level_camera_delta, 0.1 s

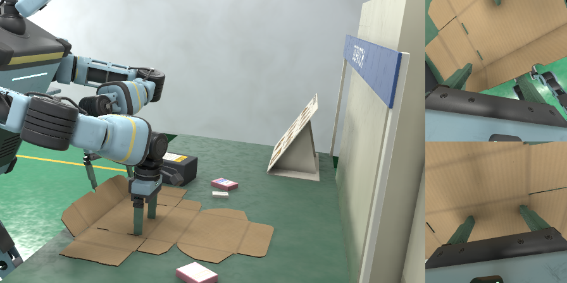R -127 537 1247, 1 100 0, -19 0 -98, 100. L -243 482 1404, 28 96 -2, -80 22 -56, 101. Base. Camera 552, 2 24 97, 100 -9 0

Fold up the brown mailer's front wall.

R498516500500500501501 L522490500493472500499 B500500500
